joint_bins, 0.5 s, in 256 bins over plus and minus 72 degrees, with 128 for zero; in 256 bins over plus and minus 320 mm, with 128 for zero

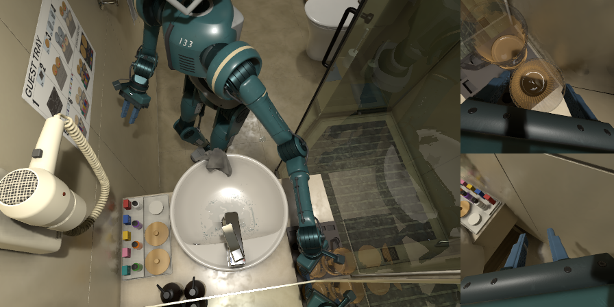R joints 13 13 -51 137 -9 -102 38, 369 -41 982, 66 14 -74, 20 -98 0, 35. L joints -18 51 52 67 25 -78 49, 176 813 899, -5 45 -89, 99 14 2, 94. Torso joints 465. Base. Camera 458 641 1912, -29 -30 -91, -76 64 3

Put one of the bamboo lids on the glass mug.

128 128 128 128 128 128 128 82 121 125 136 150 129 112 129 218 128 128 128 128
